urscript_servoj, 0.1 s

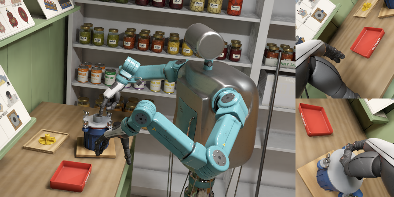R joints 72 44 -54 131 59 -103 62, 422 -163 1066, -12 -2 -99, 98 15 -12, 0, tips 33 78 94, 29 110 121, 6 40 64. L joints 60 48 -26 95 77 -90 -15, 529 291 1090, 0 0 -100, -71 71 0, 96, tips 15 12 123, 21 -106 124, 4 -106 125. Torso joints 335. Base. Camera 861 1459 1760, -33 -88 -35, -94 31 9
servoj([1.2546, 0.7697, -0.9426, 2.2831, 1.0325, -1.8047, 1.0907]) # right
rq_move(255) # right
set_thumb([0.033, 0.078, 0.094]) # right
set_index([0.029, 0.110, 0.121]) # right
set_middle([0.006, 0.040, 0.064]) # right
servoj([1.0557, 0.8361, -0.4511, 1.6662, 1.3421, -1.5695, -0.2633]) # left
rq_move(0) # left
set_thumb([0.015, 0.012, 0.123]) # left
set_index([0.021, -0.106, 0.124]) # left
set_middle([0.004, -0.106, 0.125]) # left
set_torso([0.335])
set_base([0.000, 0.000, 0.0000])

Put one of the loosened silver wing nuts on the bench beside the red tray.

servoj([1.3961, 0.6968, -1.1319, 2.2692, 0.9746, -1.9069, 1.4733]) # right
set_index([0.028, 0.109, 0.122]) # right
servoj([1.0524, 0.8357, -0.4515, 1.6642, 1.3412, -1.5663, -0.2657]) # left
set_torso([0.337])
set_base([0.000, 0.000, -0.0002])
